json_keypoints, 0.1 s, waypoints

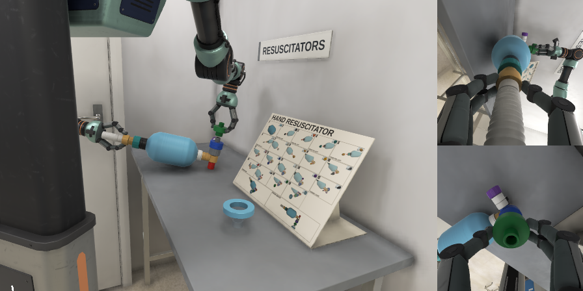R 613 -128 185, -8 17 -98, -10 -98 -16, 48, tips 0 -33 145, 12 32 146, -12 33 146. L 449 232 127, 26 -94 -21, 17 -17 97, 31, tips 0 24 144, 12 -25 146, -12 -24 145. Base. Camera -443 -467 396, 92 30 -25, 32 -95 4
{"right": {"points": [622.6, -148.5, 302.6, 616.6, -94.4, 190.3, 610.0, -161.4, 179.1], "thumb": [0.0, -32.6, 144.9], "index": [11.5, 32.3, 146.3], "middle": [-11.5, 33.1, 146.3]}, "left": {"points": [417.3, 344.6, 152.0, 453.2, 227.2, 151.8, 444.5, 236.0, 101.8], "thumb": [0.0, 24.2, 144.4], "index": [11.5, -24.8, 145.7], "middle": [-11.5, -23.9, 145.4]}, "base": [0.0, 0.0, 0.000]}

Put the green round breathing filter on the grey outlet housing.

{"right": {"points": [621.4, -149.4, 298.3, 613.9, -101.9, 185.2, 608.6, -154.1, 176.1], "thumb": [0.0, 9.5, 124.9], "index": [11.5, -2.7, 133.3], "middle": [-11.5, -2.9, 133.3]}, "left": {"points": [416.3, 343.5, 153.0, 452.0, 227.7, 145.5, 445.8, 233.9, 109.9], "thumb": [0.0, -14.5, 123.5], "index": [11.5, 8.5, 131.0], "middle": [-11.5, 6.8, 131.8]}, "base": [0.1, 0.1, 0.000]}
